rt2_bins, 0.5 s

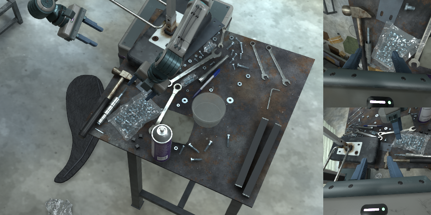R 695 -10 231, -24 74 -63, 97 13 -23, 45. L 748 180 102, 17 -42 -89, 12 91 -40, 70. Camera 1512 605 1671, -42 -19 -89, -44 90 2

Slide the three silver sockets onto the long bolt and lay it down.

0 128 128 128 128 128 128 150 125 134 135 122 125 128 94
